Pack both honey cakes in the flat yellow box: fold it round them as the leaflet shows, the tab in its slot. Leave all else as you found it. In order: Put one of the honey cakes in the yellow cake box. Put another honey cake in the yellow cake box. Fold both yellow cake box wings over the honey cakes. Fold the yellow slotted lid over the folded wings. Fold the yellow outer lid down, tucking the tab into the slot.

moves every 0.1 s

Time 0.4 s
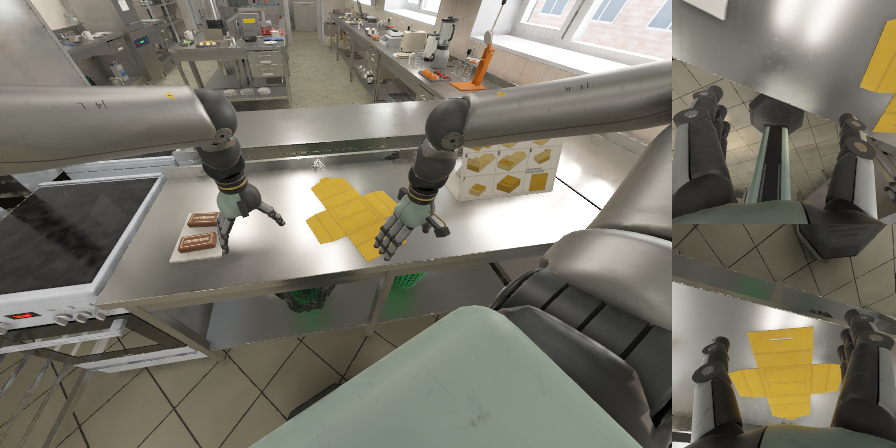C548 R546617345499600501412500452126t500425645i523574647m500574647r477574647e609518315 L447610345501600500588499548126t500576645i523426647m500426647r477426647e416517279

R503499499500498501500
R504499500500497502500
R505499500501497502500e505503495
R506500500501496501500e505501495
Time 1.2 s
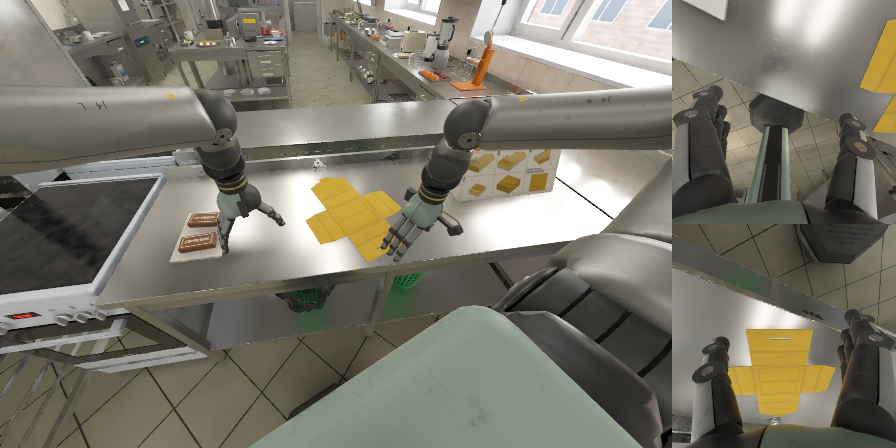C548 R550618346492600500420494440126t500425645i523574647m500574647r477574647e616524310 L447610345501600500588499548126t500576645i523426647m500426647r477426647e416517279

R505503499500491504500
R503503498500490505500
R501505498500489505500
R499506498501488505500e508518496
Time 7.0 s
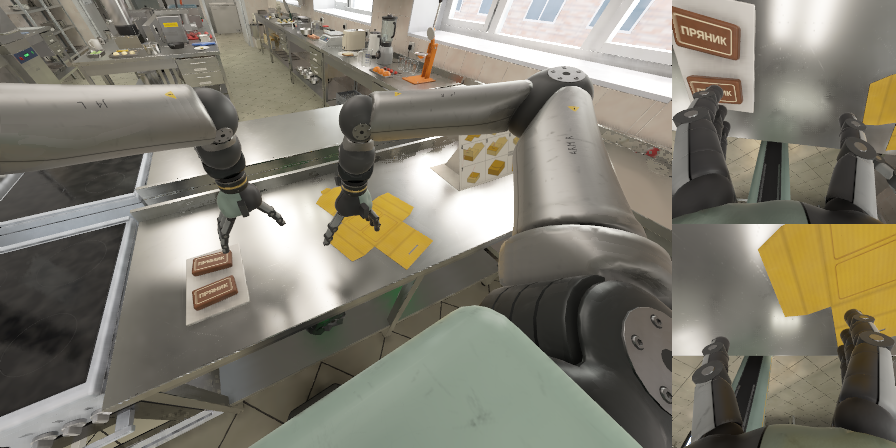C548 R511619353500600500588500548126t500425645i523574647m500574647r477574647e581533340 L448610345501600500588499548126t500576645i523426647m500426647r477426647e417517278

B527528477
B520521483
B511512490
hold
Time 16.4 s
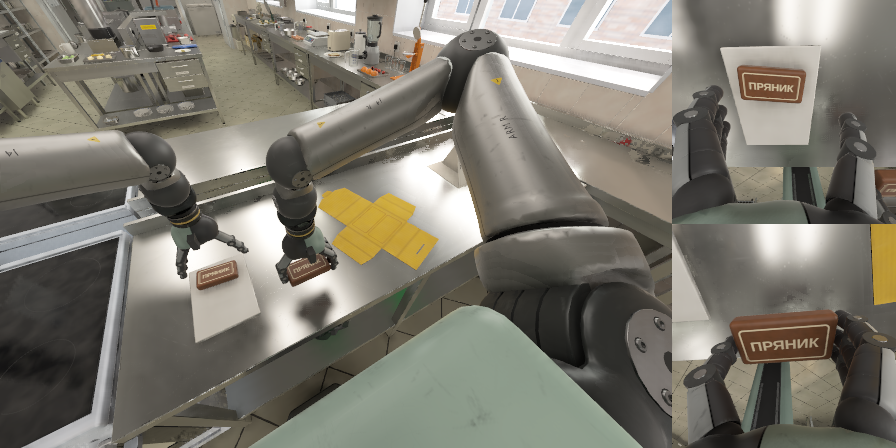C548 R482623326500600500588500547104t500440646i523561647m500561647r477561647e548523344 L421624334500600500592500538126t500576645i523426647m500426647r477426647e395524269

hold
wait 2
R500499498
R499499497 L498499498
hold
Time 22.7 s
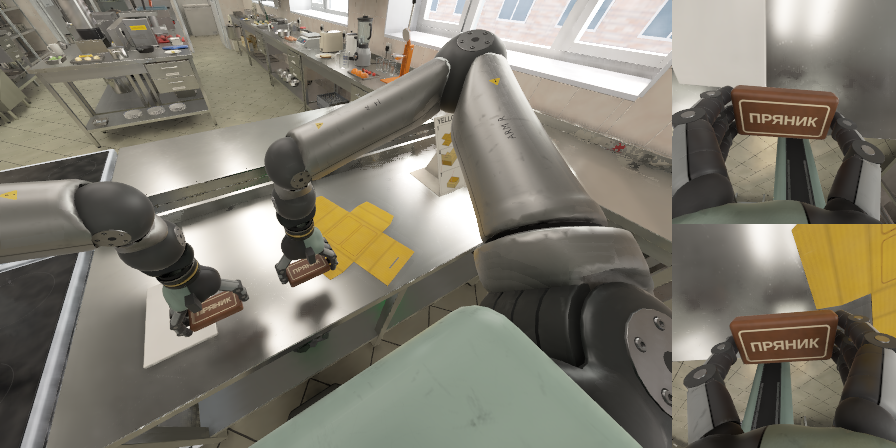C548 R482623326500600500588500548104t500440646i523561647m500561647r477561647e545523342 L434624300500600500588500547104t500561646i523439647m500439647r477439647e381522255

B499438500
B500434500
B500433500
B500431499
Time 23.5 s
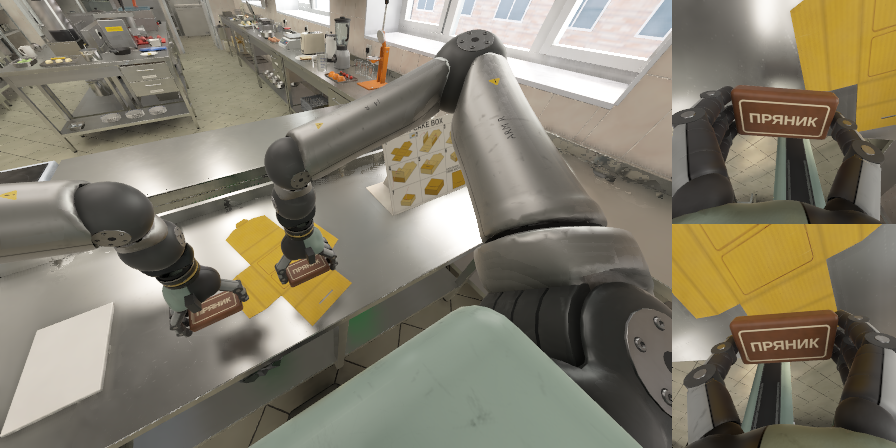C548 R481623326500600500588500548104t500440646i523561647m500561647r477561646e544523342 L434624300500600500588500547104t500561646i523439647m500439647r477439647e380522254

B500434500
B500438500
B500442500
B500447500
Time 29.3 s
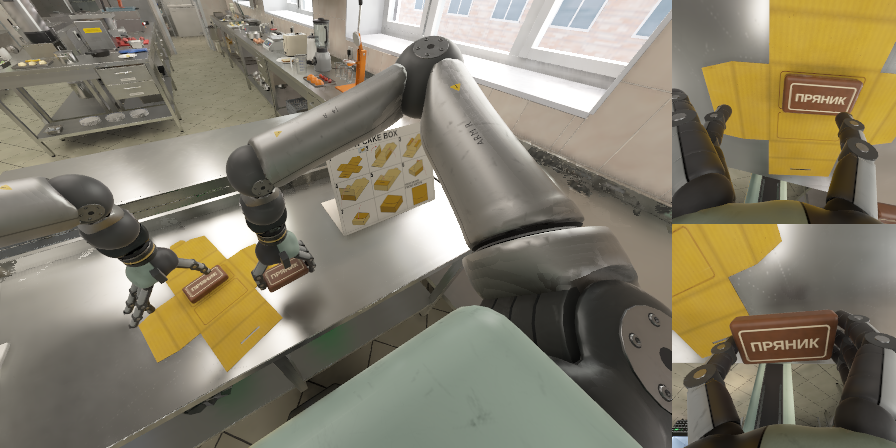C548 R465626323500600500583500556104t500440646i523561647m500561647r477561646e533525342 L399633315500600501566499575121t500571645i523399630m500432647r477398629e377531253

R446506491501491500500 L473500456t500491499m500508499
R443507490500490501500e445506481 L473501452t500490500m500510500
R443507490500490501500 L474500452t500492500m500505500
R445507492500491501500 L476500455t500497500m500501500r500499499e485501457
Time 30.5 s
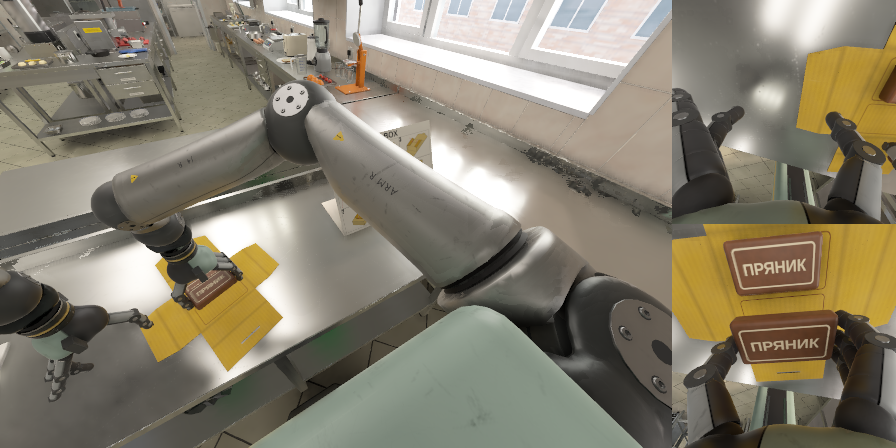C548 R421632317500600500566500575104t500440646i523561647m500561647r477561646e491532322 L381634285500600500566500575095t500559645i523400632m500446647r477400632e364532219

L500499499i500496497
R502499500 Lr500498498
R503499500 Li500498498
hold
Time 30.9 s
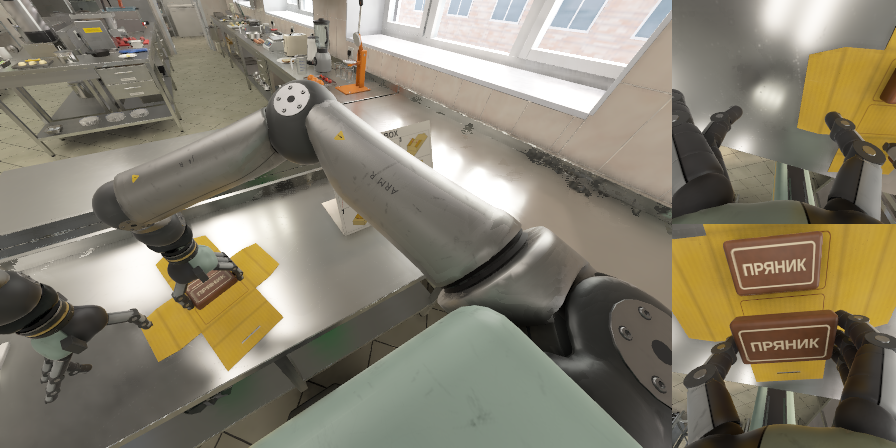C548 R422632317500600500566500575104t500440646i523561647m500561647r477561646e492532322 L381634285500600500566500575097t500558645i523397629m500444647r477398629e364532219

hold
hold
R501504500 Lt500498500m500501500
R501509500 Lt500495500m500504500
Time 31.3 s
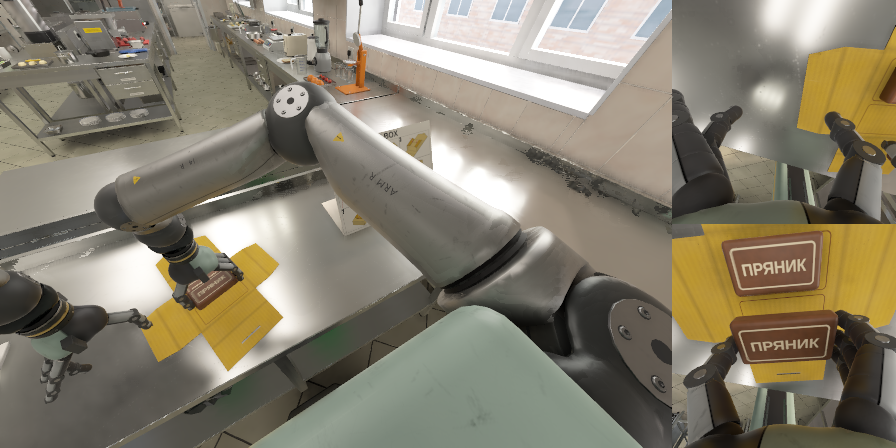C548 R422633317500600500566500575104t500440646i523561647m500561647r477561646e491533322 L381634285500600500566500575096t500558645i523397629m500444647r477398629e364532219

R502513499 Lt500491500m500508500
R501515499500499500500 Lt500489500m500510500
R501515499 Lm500511497
R501515500 Lt500494499m500504500
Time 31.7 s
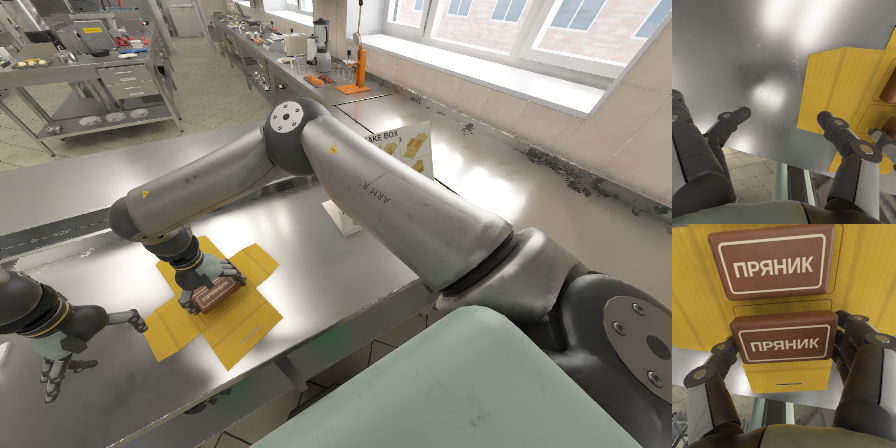C548 R422640317501600500566500575104t500440646i523561647m500561647r477561646e490537322 L381634285500600500566500575074t500548645i523397629m500456646r477398629e364532219

R501512500 Lt500495497m500504497
R502510499 Lt500501499m500503500
R502508499 Lt500502501i500502502m500510497r500502502
R501507500 Lt500502501i500501500m500501498r500499500
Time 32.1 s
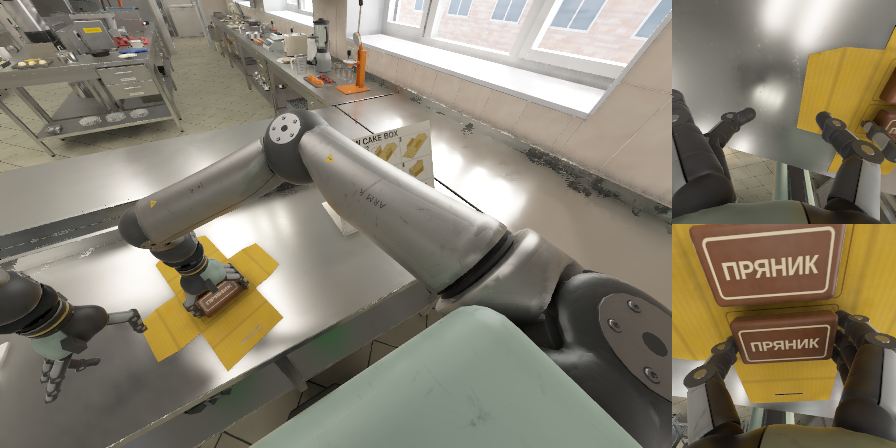C548 R422645317501600500566500575104t500440646i523561647m500561647r477561646e489540322 L381634285500600500566500575068t500548644i523398629m500462644r477398630e364532219

Lt500497498i500501500
R502501499 Lt500495500m500499500
Lt500491499i500502502m500508499r500502501
Lt500498499i500499499m500499500r500499499
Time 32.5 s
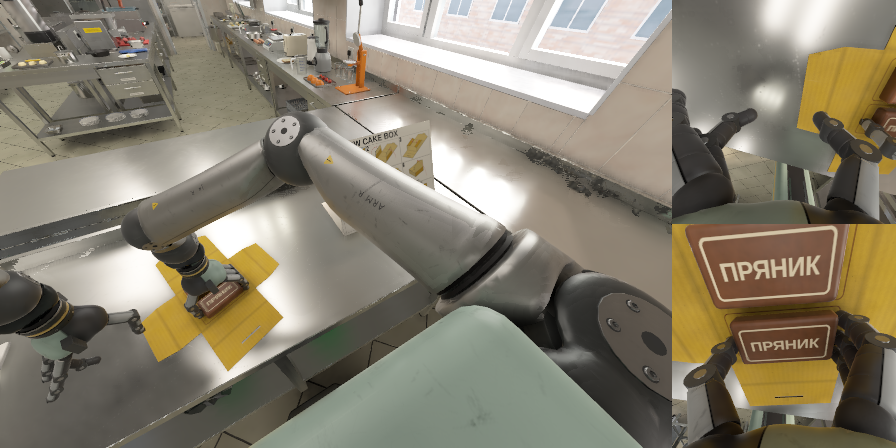C548 R421646317500600500566500575103t500440646i523561646m500561647r477561646e489541322 L381634285500600500566500575060t500542644i523399630m500464643r477400632e364532219

Lt500497500i500499500m500504499r500499499
Lt500495499i500503503m500507498r500501500
Lt500501498i500499500m500496500r500496497
hold
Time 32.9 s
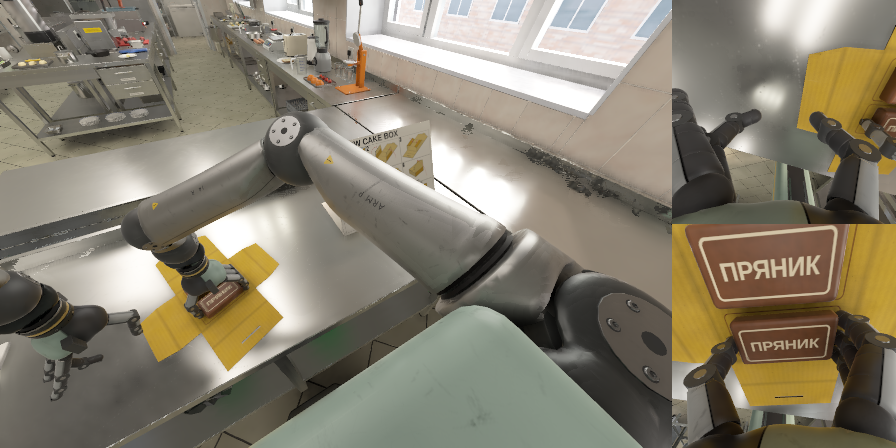C548 R421646317500600500566500575104t500440646i523561646m500561647r477561646e489541322 L381634285500600500566500575057t500540642i523399631m500464642r477402633e364532219

L502499500r500494494
Lr500496496
Lm500499500
Lr500498498
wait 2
Rt500509502i500498501m500496501r500497501
Rt500504502i500510499m500500501r500505500
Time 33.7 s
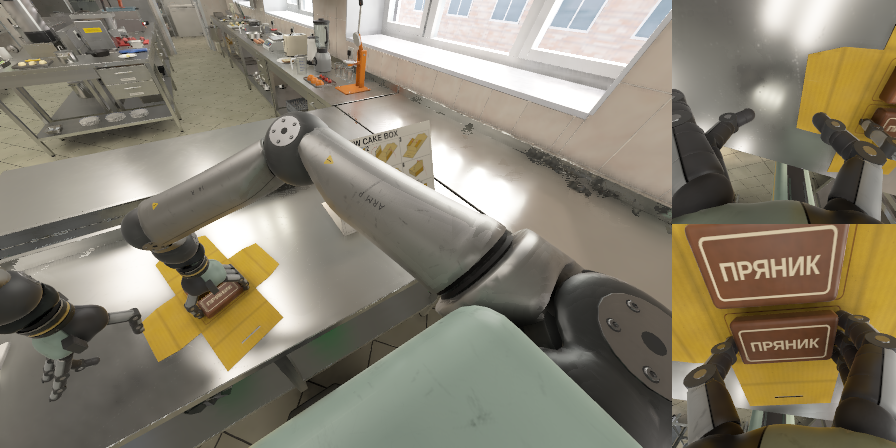C548 R422646317500600500566500575104t500440646i523561646m500561647r477561646e489541322 L381635285500600500566500575065t500542641i523398630m500459643r477401632e364532220

Rt500495502i500519496m500507501r500523495
Rt500487500i500532488r500530490
Ri500530485m500508500r500531485
Ri500522486m500507499r500520487
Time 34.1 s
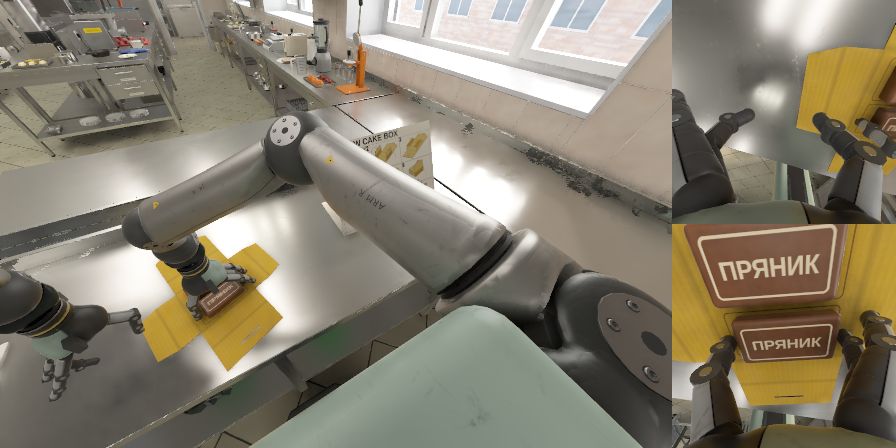C548 R422646317500600500566500575120t500431647i523591637m500569647r477590638e489541322 L381634285500600500566500575065t500542641i523398630m500459643r477401632e364532220

Rt500495499i500511492r500512491
Rt500495498
Rt500494498
R501496500t500501499m500496500 L502499500t500499500m500502500
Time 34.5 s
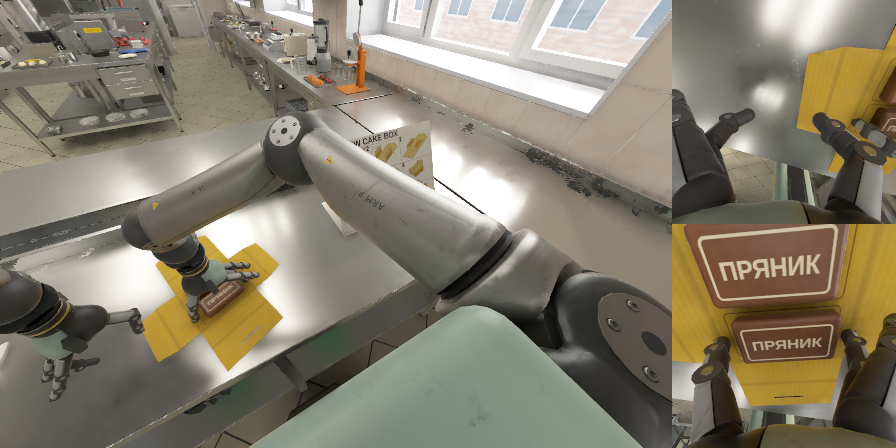C548 R422646317500600500566500575126t500425645i523602629m500574647r477602629e489541322 L381634285500600500566500575065t500542641i523398630m500459643r477401632e364532220

R501489500t500507500m500493500 L503500501t500495499i500502501m500507499r500498498
R501483500t500511500m500490500 L504501502t500498498i500500499m500501500r500497497
R502481500t500511500m500490500 L504501503t500495499i500501501m500507499r500498498
R506482504t500509500m500490500 L504501503t500501498i500498499m500498498r500496496
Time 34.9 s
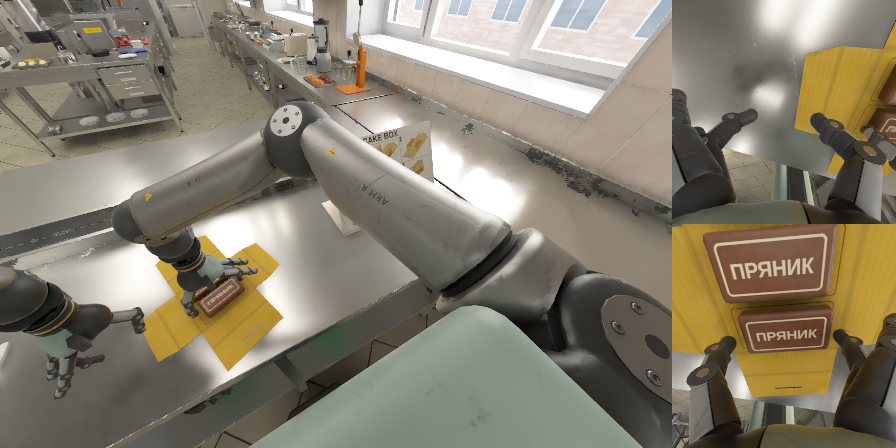C548 R422640317500600500566500575111t500435645i523602629m500563647r477603629e490537322 L382635286500600500566500575058t500539640i523399630m500463642r477402633e364532221

R512485511t500507500m500490500 L505502503501500499500t500499499m500502499r500496496
R515488516t500506500m500489500 L506503504t500493499i500504503m500510498r500498498
R517494517t500506499m500496500 L506504505t500500497i500500499m500499497r500496496
R516498518t500507499m500496500 L506504505501500500500t500498498i500500499m500501499
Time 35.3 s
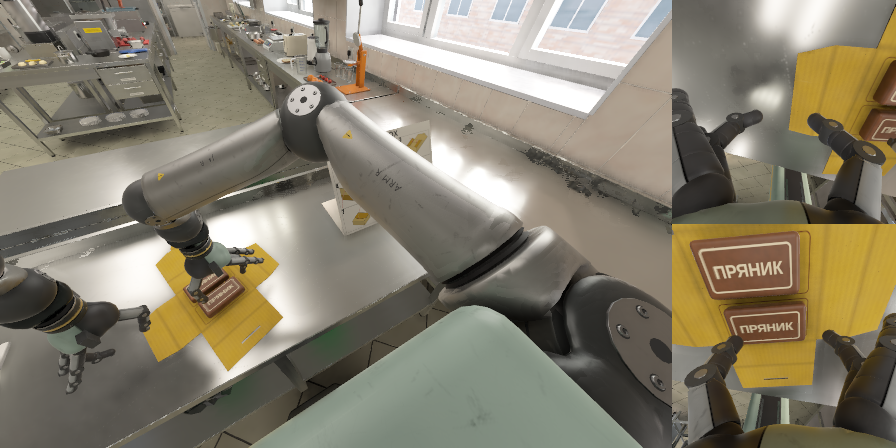C548 R427636324500600500566500575092t500442646i523602629m500552647r477603629e496533327 L384637288501600501566498575048t500535639i523400631m500469640r477403634e364533223

R515500520500500501500t500507499m500496500 L506504505t500494498i500502502m500509497r500497498
R515502522t500508500m500492500 L506504504501500499500t500502497i500498499m500498496r500495495
R514504523499500501500t500508500m500490496 L506504504t500500499i500499500m500499499r500496496
R513504523t500508497m500489491 L505503504t500497498i500503503m500505497r500500499
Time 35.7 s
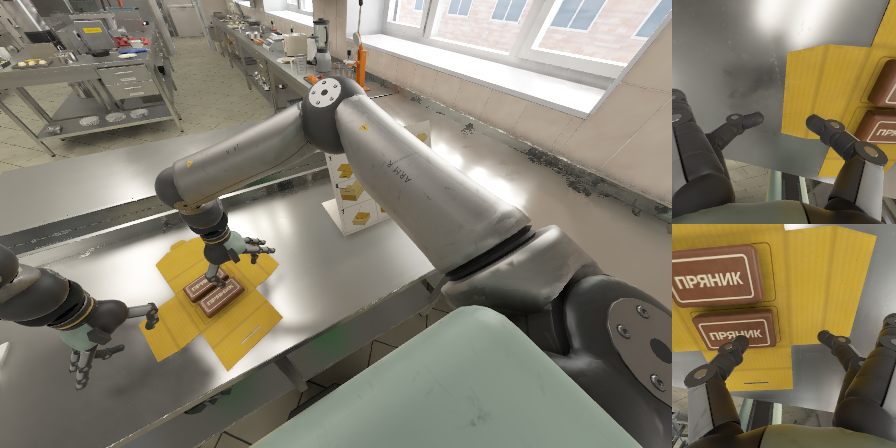C548 R433637333499600499566501575077t500450645i523602629m500545646r477603629e502533331 L386639290502600502566497575048t500534635i523398630m500469637r477400631e364534225

R513505525499500501500t500507495m500495495 L505503505501500500500t500502497i500499499m500497497r500498498
R512505525499500501500t500507493m500496494 L506503505t500500499i500500499m500501499r500499500
R511505523499500501500t500505494m500496494 L506503504501500499500t500496498i500502501m500505497r500502502
R510506521499500501500t500505493m500496493 L505503504t500502499i500497497m500496499r500499499
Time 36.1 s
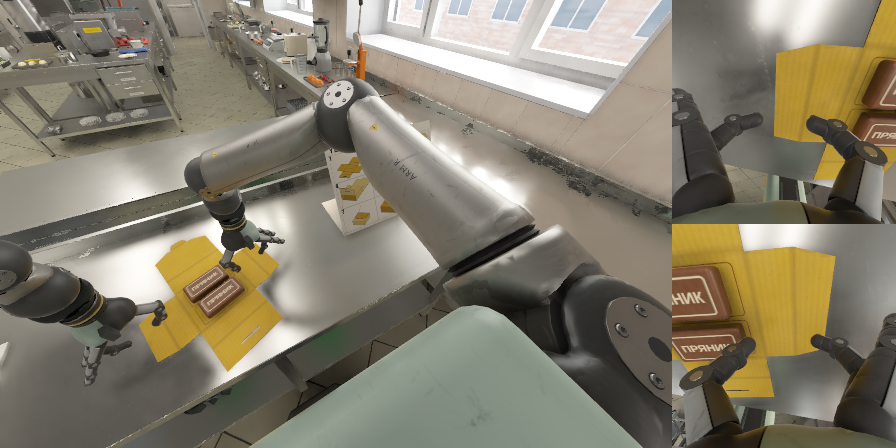C548 R437639344498600498566503575059t500459639i523602629m500536638r477603629e507535335 L388641292503600503566496575044t500533633i523402633m500471635r477399630e365535227

R509506520499500501500 L504503503i500498498r500499499
R508505517t500503495 L504501502i500497498
R506504514500500501500 L504501502i500497498
R504503509t500500502m500497499 L503500501501500500500i500496496
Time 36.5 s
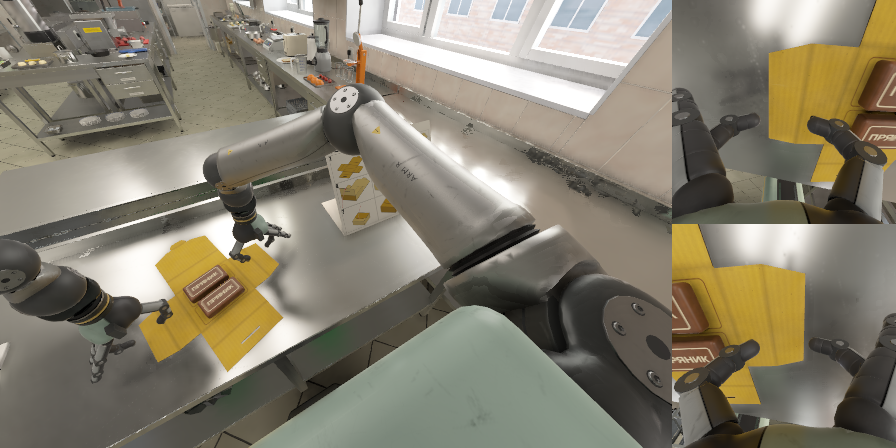C548 R440642352497600496565505575052t500464632i523602629m500534633r477603629e509537337 L389642293503600504566495575051t500535632i523401633m500466634r477398629e365536229

Rt500503503i500496504m500491498r500496504 Li500496497
Rt500500499i500501500m500500501r500501500 Li500496496
Rm500503501
Rr500501499 Li500498498
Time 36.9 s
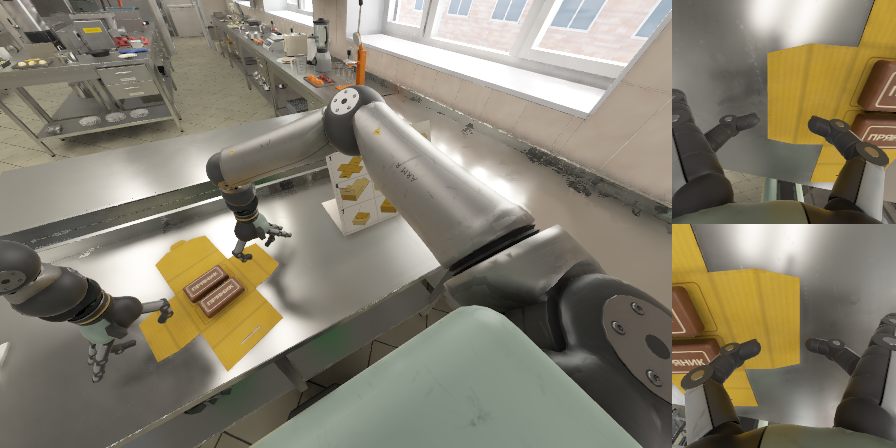C548 R440642353497600497565505575049t500465633i523602630m500532633r477602630e509538337 L389642294503600504566495575052t500535632i523398630m500466634r477398629e365536228

Rr500501499
R502503499 L502503500
R502508499 L502509500
R501513498 L501513500500499500500
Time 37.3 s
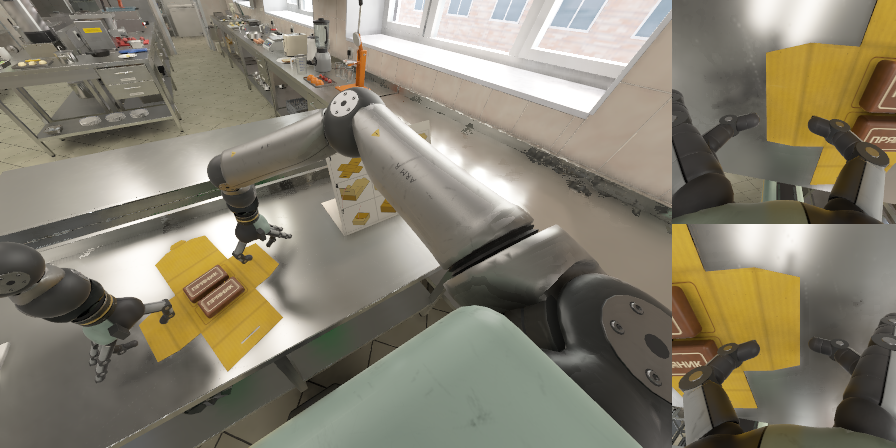C548 R440644353497600497565505575052t500464632i523602630m500534633r477601630e509539337 L389644294503600504566495575052t500535632i523397629m500466634r477398629e365537229

R500514498 L501514500
R500513498 L502513501
R500510497 L503509502
R499505496500501500500 L504505502
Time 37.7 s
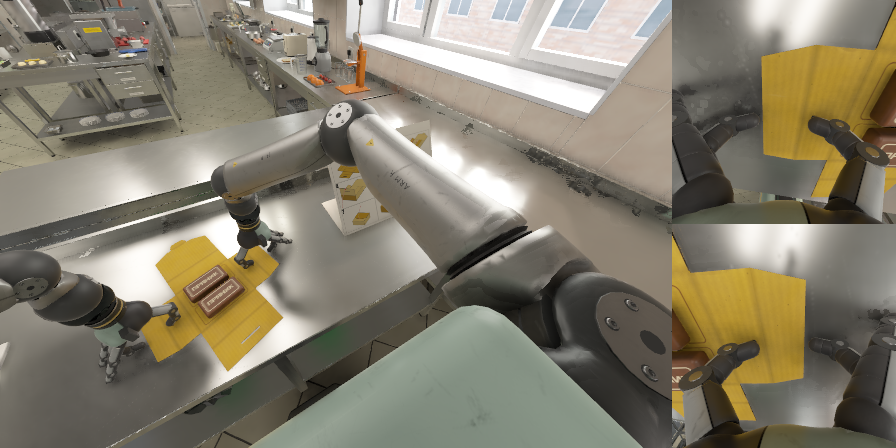C548 R440650352497600497566504575052t500464631i523602630m500534632r477601630e507542337 L390650294503600504566495575052t500535632i523397629m500466633r477398629e365540231

R498503495 L506503503
R496503494i500502498r500502498 L506503505
R495503492 L506503506t500501501
R495503492m500499502 L506502506t500502501m500501502
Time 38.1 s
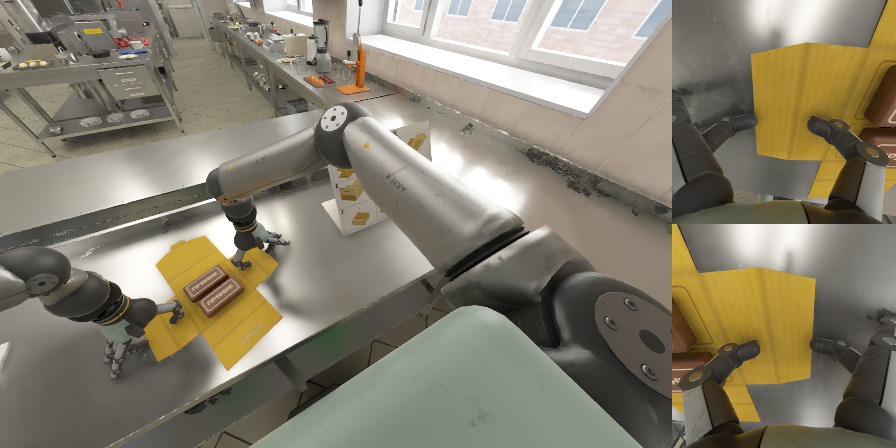C548 R438650351497600497566504575054t500465631i523602630m500536632r477602630e505543336 L391650297503600504566495575054t500534631i523397629m500463632r477398629e365540235

R496503493t500499501 L507502506
R497503493m500495502 L506503505m500506502
Rm500492502 Lm500509502
R498504496498499501500m500490501 Lm500512501
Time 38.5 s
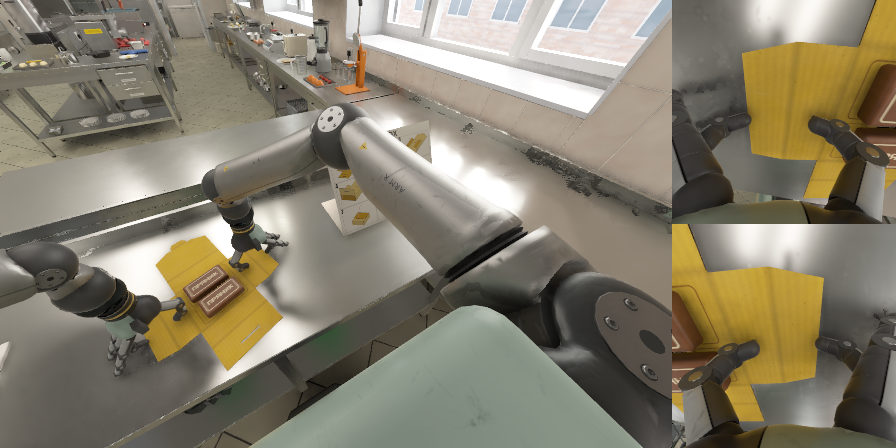C548 R437649350498600498566503575059t500465632i523602630m500541633r477601630e504543335 L392650298502600503565496575060t500535632i523397629m500457633r477398629e366540237

R499504496m500488501 Lm500514501
Rm500487501 L503504502m500516501
R498503495m500486500 L503502502m500517501
R497500494m500485500 L504499503m500518500
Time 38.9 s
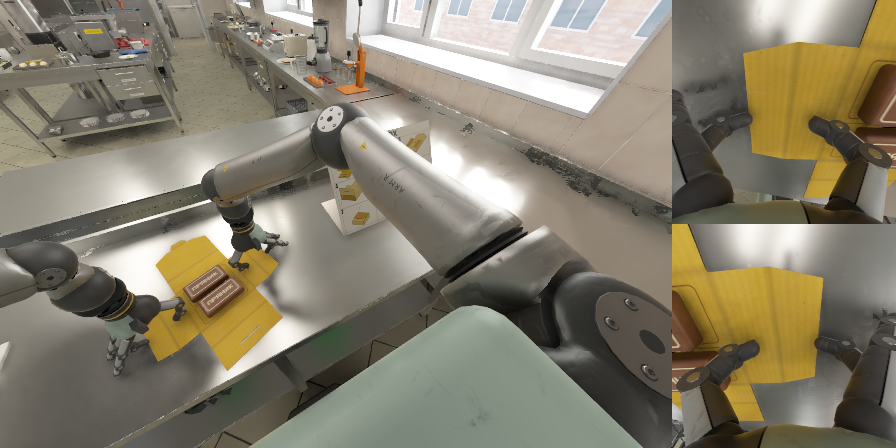C548 R437649350498600498566503575059t500464632i523602630m500541634r477601630e504543335 L392649298502600503565496576060t500536632i523397629m500459634r477398629e366540237

R497496494m500484499 L504496504m500519499
R497493494m500482498 L505493504m500520498
R497491493m500480497 L505490504t500499500m500522496
R496488492m500479495 L506488505m500523494
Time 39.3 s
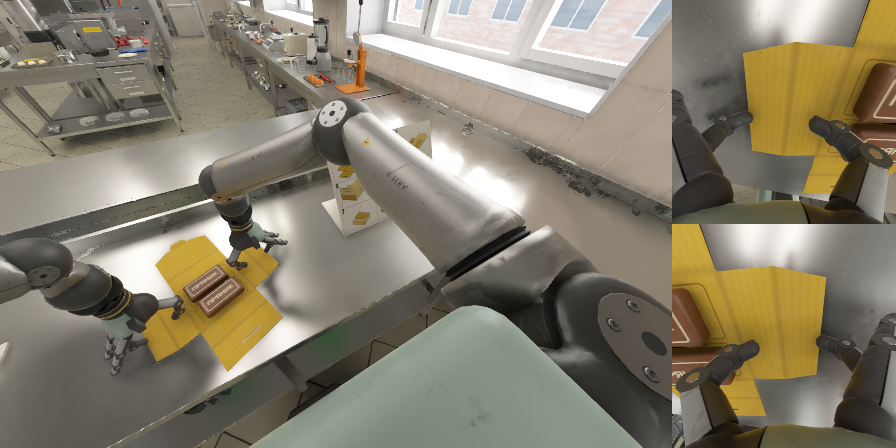C548 R437646349498600497566504575061t500464632i523602630m500543637r477601630e505541335 L393647297503600503565496576060t500536632i523397629m500458637r477398629e367539235

R495488491m500477494 L508487506m500524493
R494489490m500475493 L509487508t500500499m500526492
R492490488m500473491 L510488510t500501500m500527491
R491491487m500472491 L511489511m500527490
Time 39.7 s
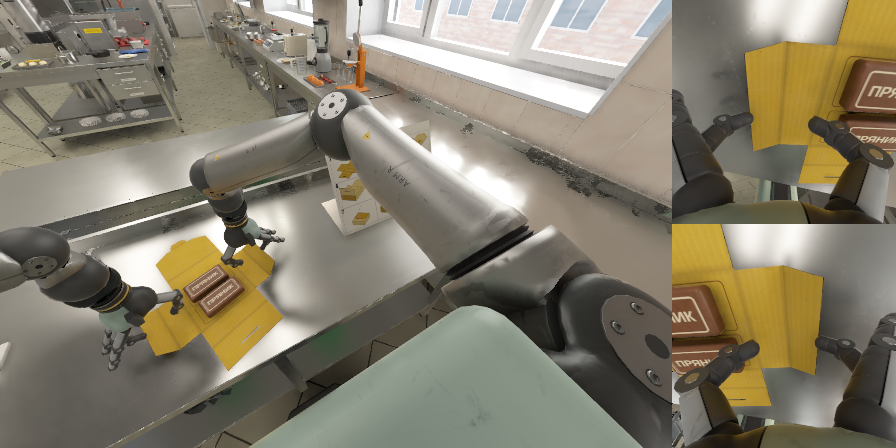C548 R435641348498600498567503575058t500464632i523602630m500540634r477601630e504538335 L394642299502600503565496576058t500536632i523397629m500460635r477398629e367537236

R494494490m500473491 L508492508m500528490
R500498497m500477493 L503497502m500525491
R509500506m500498501 L493500495m500505499
R515499506500500500500m500513506 L487499493500500500500t500499500m500487506
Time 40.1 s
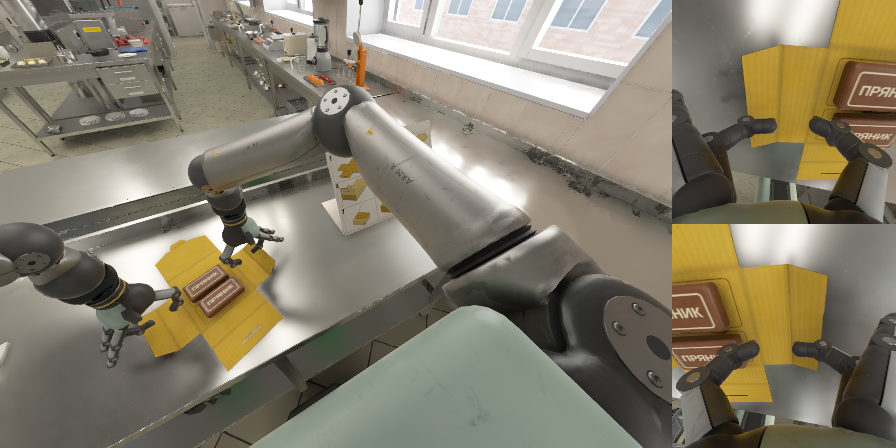C548 R436640347497600496566505575036t500464631i523602630m500518628r477601630e506537334 L393640299503600504566495575035t500536632i523397629m500484627r477398629e367536235

R522501501502500499500m500517506 L483501495499500501500m500482507
R528505498503500498500 L478505500498500502500m500485505
R526506496m500507501 L479506503497500503500
R518505497501500499500 L486505503
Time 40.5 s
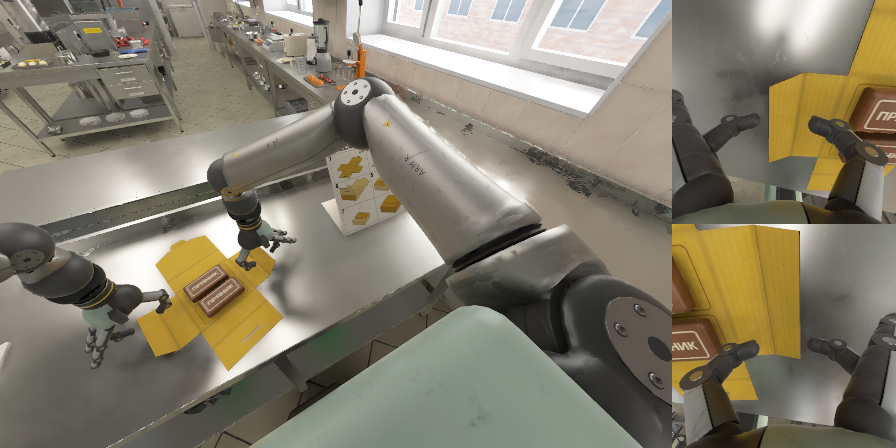C548 R446642346499600499566501575051t500464632i523602630m500533633r477601630e512535338 L384643300501600501566499575051t500536632i523397629m500467633r477398629e367537235

R509503498501500499500 L494502502499500501500
R504501498
hold
hold
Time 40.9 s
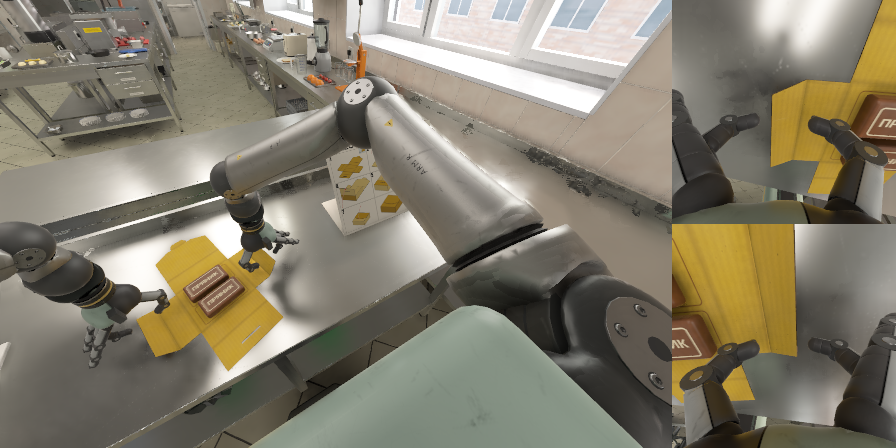C548 R447643346500600500566500575052t500464632i523602630m500533633r477601630e514535339 L383643300500600500566500575051t500535632i523397629m500466633r477398629e367537236

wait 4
R502499500
hold
hold
hold
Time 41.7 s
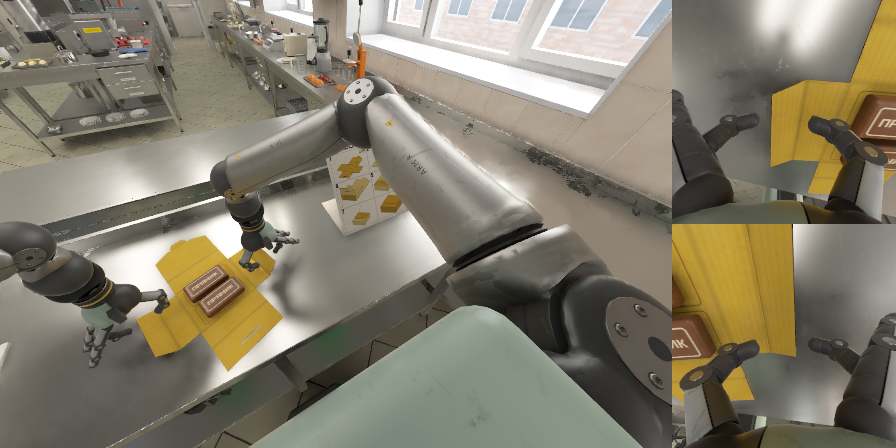C548 R447643346500600500566500575052t500464632i523602630m500533633r477601630e514535339 L383643300500600500566500575051t500535632i523397629m500466633r477398629e367537236

R501504499 L501504499
R502509499 L501508499
R502512499 L501511500
R502512500t500501499 L501512500t500500499m500500499
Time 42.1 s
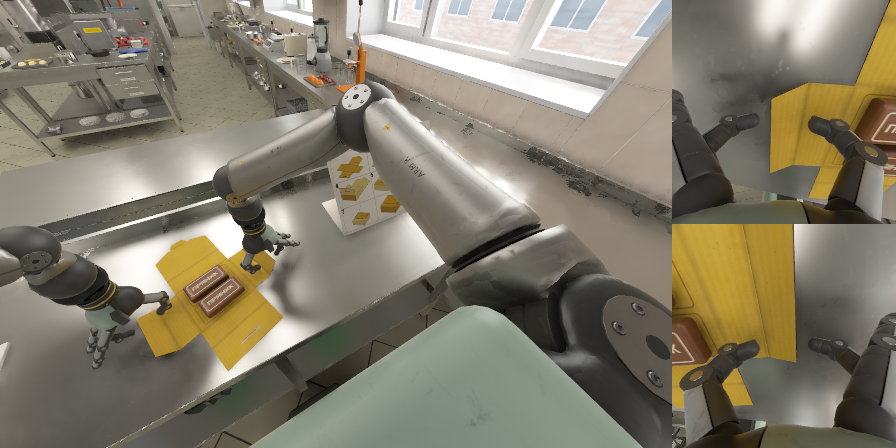C548 R448646346500600500566500575052t500464632i523602630m500533633r477601630e513537339 L383646300500600500566500575051t500535632i523397629m500466633r477398629e367539237

R502511499 L501511500
R502507499t500502497i500501499m500499498r500501499 L501507500t500498497m500501498
R502504499501500500500t500502499m500497499 L502504500500500501500t500498499i500501501m500503500
R502503499502500498500t500506499i500498501m500491498r500499501 L502503500498500502500t500494499i500504504m500509498r500504503
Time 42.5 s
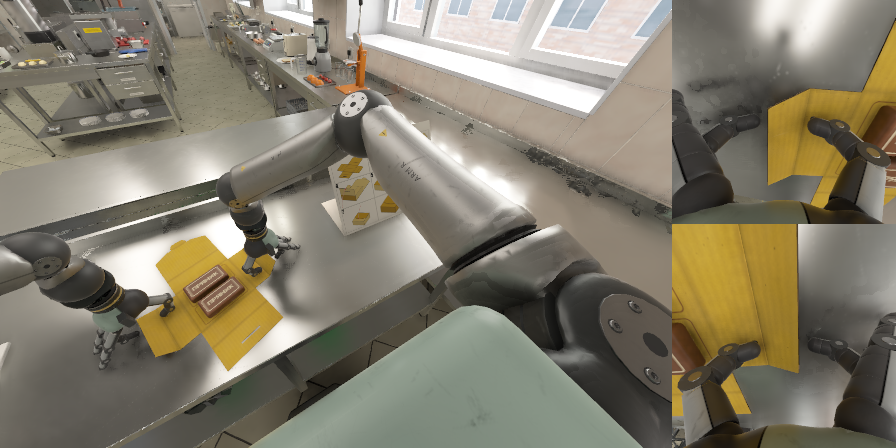C548 R447650346500600500566500575049t500466630i523601630m500532632r477601631e512540339 L383650300500600500566500575049t500534630i523397629m500467632r477398629e367541238

R501502498503500497500t500511497i500496503m500483494r500497503 L502501501497500503500t500489497i500506505m500517494r500506505
R500502498504500497500t500513496i500494505m500480490r500494505 L502501501496500503500t500488497i500506505m500518493r500506505
R500501498503500497500t500516495i500495504m500481491r500492506 L503501501497500503500t500481492i500506505m500524487r500506505
R500500498503500497500t500500502i500508493m500504504r500504496 L504500502498500502500t500500501i500495496m500497503r500495496
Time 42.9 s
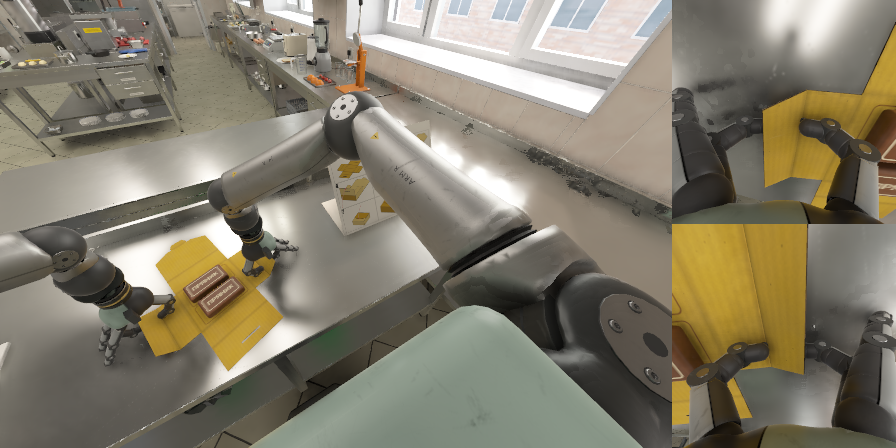C548 R447650345504600504566494575019t500477626i523594637m500513624r477596635e508540337 L383651301496600496566506575018t500523626i523403634m500487625r477404634e369540243

R500500498m500506506 L503499501498500502500m500495505r500494495
R500500498502500499500t500497502i500506495m500504504r500505496 L503500501498500502500t500504503i500497497m500495505r500497498
R499501496i500502498r500499501 L504500503t500500501i500501501m500502500r500503503
R498502496501499499500t500502500i500499500m500493498r500495504 L504500504499500501500t500498501i500503502m500507499r500505504
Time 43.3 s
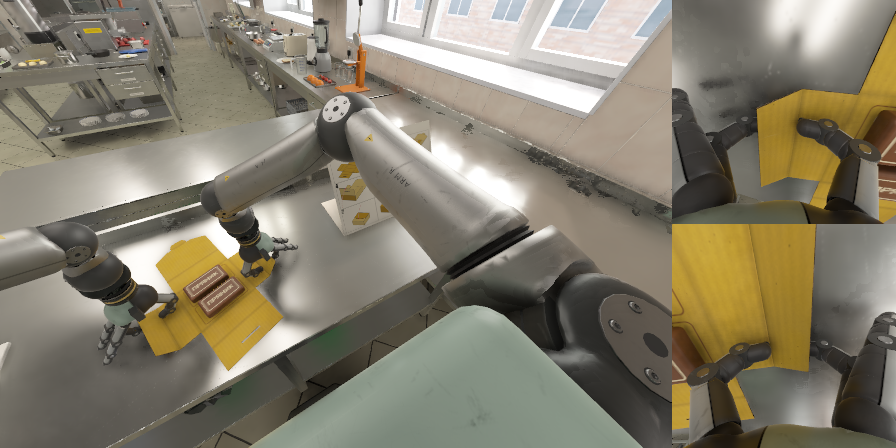C548 R446650344506600507566491575022t500478627i523598633m500517629r477600631e506540336 L384651302494600494566509575021t500522626i523400631m500483629r477400631e371540246

R498501496t500503501m500493498r500495504 L504500503499500501500t500497501i500504503m500508498r500502502
R498501495501500499500i500501499m500493498r500496503 L504501503499501501500t500497501m500508498r500501500
R498501495t500502501m500493498r500497502 L504500503499500501500t500497500i500505503m500507497r500502501
R498500495501500499500t500502501i500503498m500493498r500497502 L505500503498500501500t500497500i500504503m500507497
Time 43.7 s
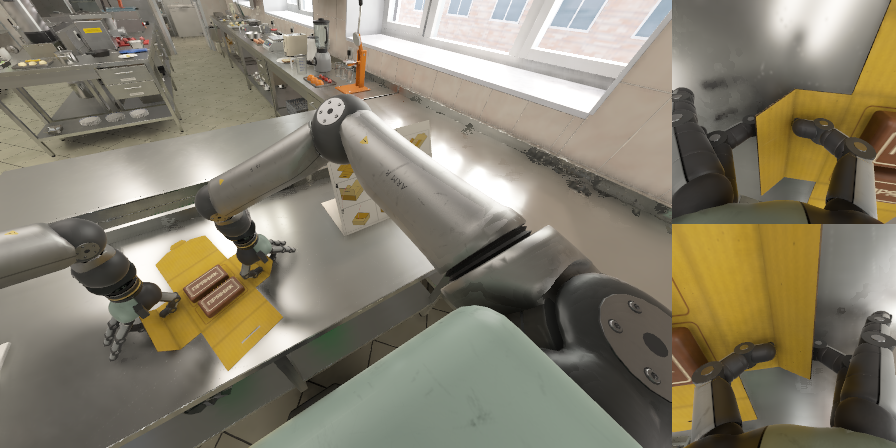C548 R445651343507599508565489575011t500483626i523594636m500511628r477595635e504540334 L385651303493599492566511575010t500517626i523404635m500490628r477404634e372540249

R498500495501500498500t500503501m500493498r500497502 L505500504t500496500i500504503m500508497r500504503
R497500495t500503500i500502498m500492497 L505500504499500501500t500496500m500509497r500504503
R497501495501500499500t500504500m500491497r500498502 L505500504499500502500t500496500i500503502m500509496r500504503
R498501495t500504499m500490496r500498502 Lt500496500m500510496r500503502
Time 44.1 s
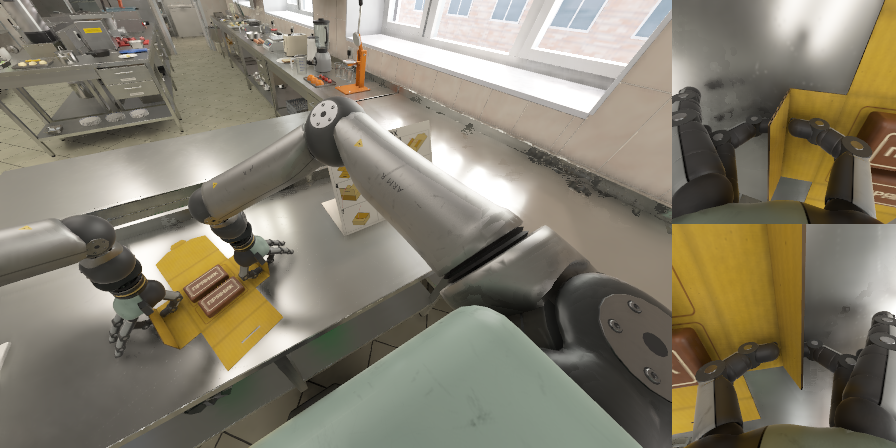C548 R444651342509599510565487575004t500487625i523595635m500508627r477592637e502540333 L386651304491599490565513575002t500513626i523408637m500493627r477408637e374541252

R498500496501499500500t500504499i500496503m500490496r500497502 L504500503t500496499i500502501m500511496r500503502
Rt500505499i500494504m500490496r500499500 Lt500496499i500502501m500511496
Rt500505499m500489495 Lt500495499i500502501m500512495r500502501
R499501497500500500500t500505499m500488495r500498501 Lt500495498i500502501m500513494r500502501
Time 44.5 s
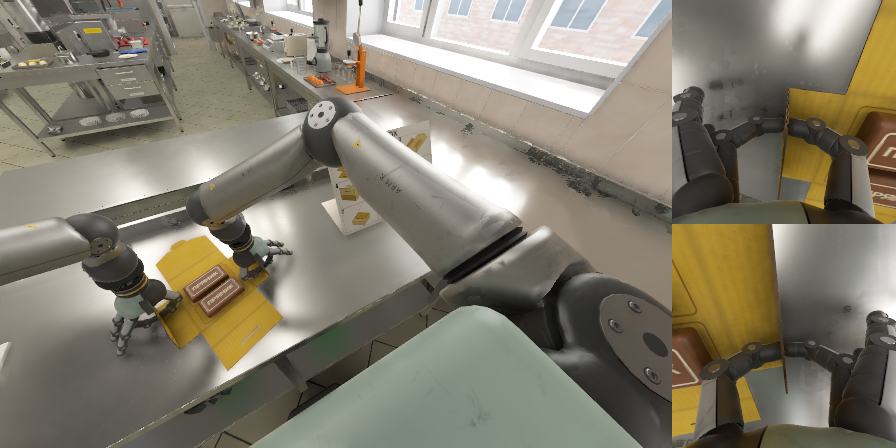C548 R444651342509599511565486575000t500490625i523591638m500506627r477590639e501540332 L386651304491599490565514575000t500510626i523411639m500494628r477411639e374541252

R499501497t500505498i500497502m500486493 Li500502501m500514493r500502501
Rt500505498i500497502r500497502 Lt500495497i500502502m500515492r500502501
R499501497t500506497i500496502m500485491r500497502 Li500502502m500516491r500502501
R499499497m500484491 L504499502t500494496i500502502r500502502
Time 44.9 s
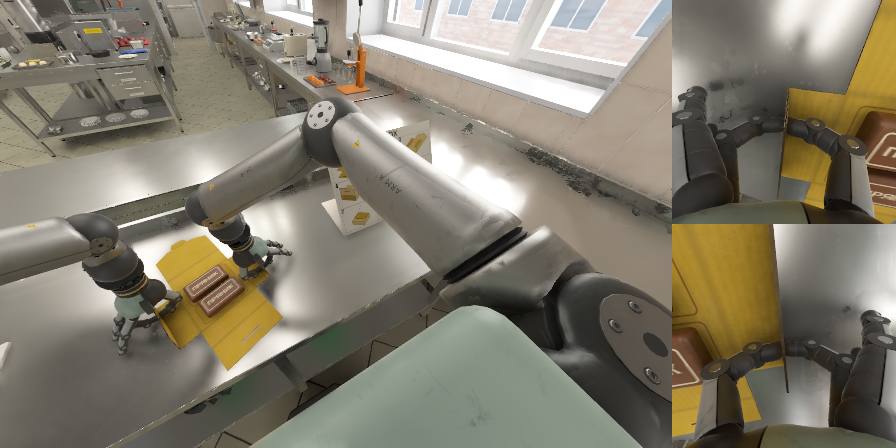C548 R444650342509599511565486574000t500491626i523586641m500506628r477587641e501540332 L386651305491599490565514575000t500510626i523413641m500494628r477413640e374541252

R499498496i500498501m500483490r500497501 L504497502i500503501m500517490r500502502
R501498493500501500500t500507496i500498501m500483489r500498501 L505497501500502500500t500493496i500501500m500517489r500503502
R504498488500503500500t500508495m500482488r500498501 L506498500500503500500t500493495i500501500m500518488r500501500
R506498483500504501500i500498501r500498501 L507498497500505500500t500492495i500502501m500518487
